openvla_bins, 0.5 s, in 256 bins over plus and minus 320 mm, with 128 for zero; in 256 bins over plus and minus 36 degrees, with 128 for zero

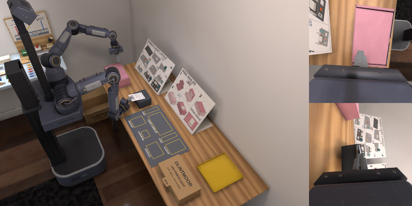R -186 -34 1927, 45 -54 71, 16 -73 -66, 0. L -314 -365 2162, 13 87 48, -90 31 -30, 0. Base. Camera 1485, 1 -68 -73

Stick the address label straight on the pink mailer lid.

119 116 116 126 124 131 0 128 128 128 128 128 128 0 128 128 128
